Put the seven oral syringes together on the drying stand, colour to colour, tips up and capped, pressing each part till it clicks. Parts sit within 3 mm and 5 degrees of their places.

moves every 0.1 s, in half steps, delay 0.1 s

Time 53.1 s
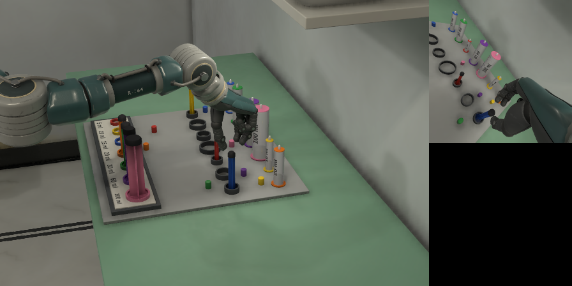C527 R506669577501600500579499561028t515525624i524568625m506568625r490540567l479539560e415623525

R497526501
R497524503
R497518503
hold
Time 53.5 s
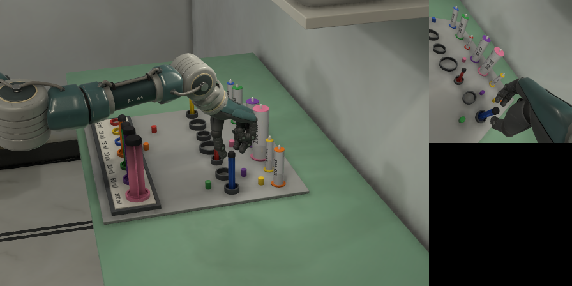C527 R506674577500600500579500561028t515525624i524568625m506568625r490540567l479539560e414625525

hold
hold
Rt500505500i500495500m500495500
hold
Rt500505500i500495500m500495500
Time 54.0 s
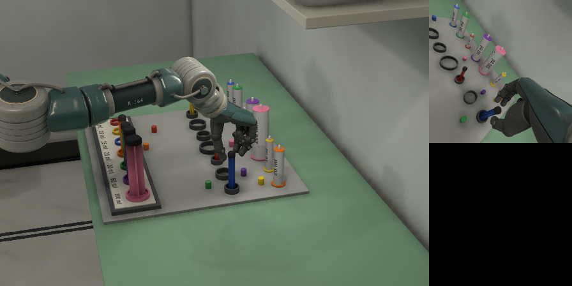C527 R506675577500600500579500561026t515526624i524567625m506567625r490540567l479539560e414626525

Rt500504500i500495500m500495500
Rt500504500i500495500m500495500
Rt500504500i500495500m500495500
Rt500505500i500495500m500495500
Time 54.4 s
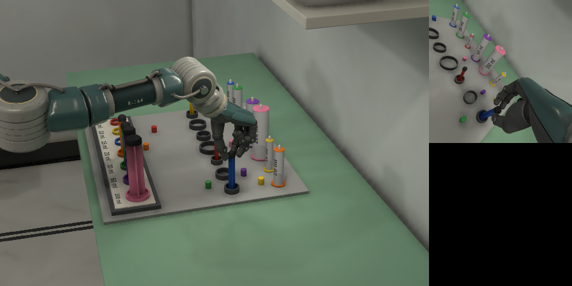C527 R506675577500600500579500561013t515532625i524560625m506560625r490540567l479539560e414626525

Rt499500500i500495500m500499500
Rt500503499i499499499m500498499
Rt500508497i499498498m500497498r500500498l500500498
Rt501513496i499497498m500495497r500500497l501500497
